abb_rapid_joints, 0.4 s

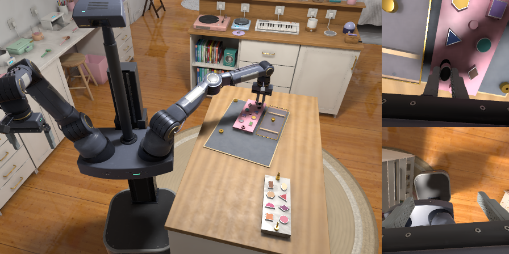R joints -12 11 14 67 -22 111 20, 395 -202 1285, 0 0 -100, 0 -100 0, 110. L joints -40 -65 -89 26 -72 94 -129, -282 728 945, 0 0 -100, -33 -94 0, 18. Torso joints 530. Base. Camera 1144 317 1983, -76 1 -65, 2 100 -1
T_ROB_R: MoveAbsJ [-12.2,10.6,14.1,66.9,-21.9,110.6,19.9], vmax, fine, tool0;
T_ROB_R: g_MoveTo 110.0;
T_ROB_L: MoveAbsJ [-40.0,-65.1,-89.0,25.9,-72.1,94.1,-129.5], vmax, fine, tool0;
T_ROB_L: g_MoveTo 18.2;
Set_torso [530.2];
Set_base [0.0,0.0,0.0];

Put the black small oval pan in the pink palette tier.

T_ROB_L: MoveAbsJ [-39.7,-65.3,-89.0,26.8,-72.1,93.6,-128.8], vmax, fine, tool0;
T_ROB_L: g_MoveTo 0.5;
Set_base [0.1,0.0,0.0];
